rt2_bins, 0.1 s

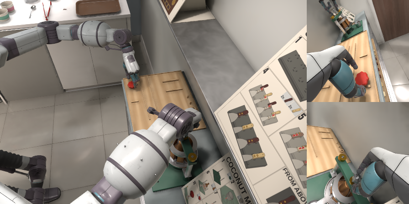R 887 -223 231, 2 0 -100, 82 57 2, 21, tips 21 29 153, 22 86 155, 9 55 87. L 747 285 61, 1 -2 -100, -31 95 -2, 40, tips 21 -17 153, 21 -99 155, 9 -55 93. Base. Camera 633 -705 1027, 16 63 -76, 98 -22 2

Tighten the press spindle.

0 134 128 128 128 129 128 212 128 128 128 128 128 128 128 128 128 128 128 128 128 128 128 170 128 128 128 128 128 128 128 128 128 128 128 128
